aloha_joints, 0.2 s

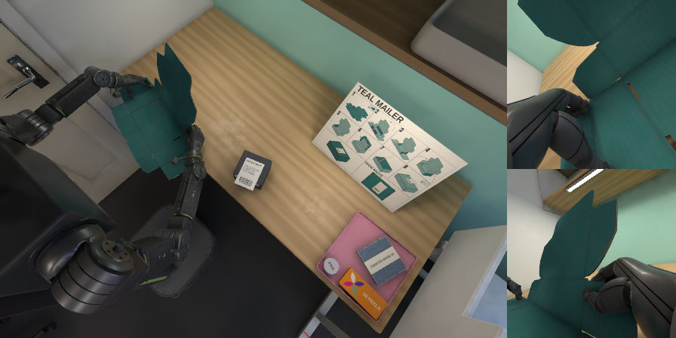R joints 8 1 -37 67 -33 18 88, 477 122 847, 20 89 -40, 88 1 48, 0, tips 20 47 100, 16 60 105, 3 52 103, -10 53 101, -23 55 92. L joints 3 40 0 77 53 -47 -20, 492 449 813, 3 0 -100, -99 11 -3, 81, tips 10 8 102, 18 -89 104, 3 -89 105, -11 -90 102, -24 -88 86. Torso joints 813. Base. Camera 270 -404 1736, 27 21 -94, 63 -77 1
[0.051, 0.707, 0.008, 1.352, 0.923, -0.815, -0.354, 1.00, 0.010, 0.008, 0.102, 0.018, -0.089, 0.104, 0.003, -0.089, 0.105, -0.011, -0.090, 0.102, -0.024, -0.088, 0.086, 0.146, 0.010, -0.644, 1.171, -0.574, 0.318, 1.539, 0.00, 0.020, 0.047, 0.100, 0.016, 0.060, 0.105, 0.003, 0.052, 0.103, -0.010, 0.053, 0.101, -0.023, 0.055, 0.092, 0.813, 0.000, 0.000, 0.000]

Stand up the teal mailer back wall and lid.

[0.027, 0.668, 0.022, 1.399, 0.786, -0.825, -0.196, 0.85, 0.012, 0.006, 0.103, 0.018, -0.089, 0.104, 0.003, -0.078, 0.107, -0.011, -0.090, 0.102, -0.024, -0.088, 0.086, 0.238, 0.032, -0.697, 1.140, -0.509, 0.206, 1.684, 0.00, 0.015, 0.052, 0.096, 0.017, 0.053, 0.103, 0.003, 0.052, 0.103, -0.010, 0.053, 0.102, -0.023, 0.055, 0.092, 0.813, 0.000, 0.000, 0.000]
